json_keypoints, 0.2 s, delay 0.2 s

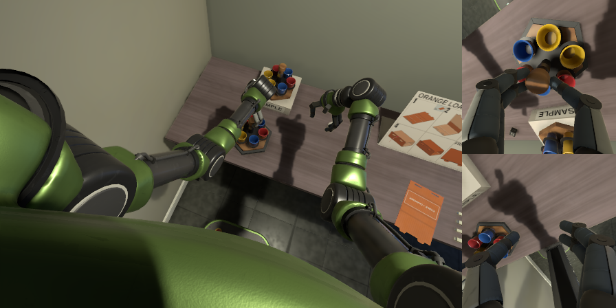R 650 -160 1061, -1 -2 -100, -43 -90 2, 63, tips 0 -40 145, 12 40 147, -12 39 147. L 618 109 963, -11 -18 -98, 50 84 -21, 28, tips 0 24 145, 12 -22 146, -12 -21 146. Base. Camera 92 20 1816, 37 13 -92, 34 -94 0
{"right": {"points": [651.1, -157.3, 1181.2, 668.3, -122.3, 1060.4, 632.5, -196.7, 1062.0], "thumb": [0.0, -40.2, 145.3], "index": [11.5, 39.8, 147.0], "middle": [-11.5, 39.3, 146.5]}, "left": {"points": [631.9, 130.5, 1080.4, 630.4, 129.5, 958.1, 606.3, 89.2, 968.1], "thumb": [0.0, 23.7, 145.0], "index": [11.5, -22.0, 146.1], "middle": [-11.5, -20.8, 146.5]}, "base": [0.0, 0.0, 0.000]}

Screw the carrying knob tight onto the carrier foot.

{"right": {"points": [650.8, -157.5, 1181.3, 668.2, -122.2, 1060.5, 632.1, -197.2, 1062.1], "thumb": [0.0, -40.5, 145.4], "index": [11.5, 40.3, 146.2], "middle": [-11.5, 39.6, 146.6]}, "left": {"points": [632.0, 128.8, 1080.6, 627.5, 121.8, 959.8, 609.4, 94.9, 966.5], "thumb": [0.0, 15.0, 143.1], "index": [11.5, -17.2, 144.7], "middle": [-11.5, -14.9, 144.8]}, "base": [-0.1, 0.0, 0.001]}
